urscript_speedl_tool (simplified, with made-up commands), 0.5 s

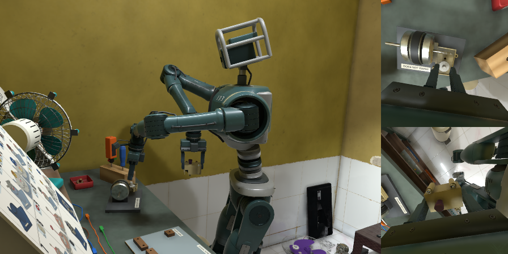R 22 449 1407, 0 100 0, 99 0 11, 73. L -250 498 1394, -17 99 0, -5 -1 100, 26. Base. Camera 1440, 1 19 98, 100 -3 0

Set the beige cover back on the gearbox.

right: speedl(in_tool([0.007, -0.039, -0.005, 0.00, 0.00, 0.00]), a=5)
right: rq_move(108)
left: speedl(in_tool([0.077, -0.082, -0.103, 0.14, 0.04, -0.49]), a=5)
left: rq_move(94)
set_base([0.000, 0.000, 0.000])
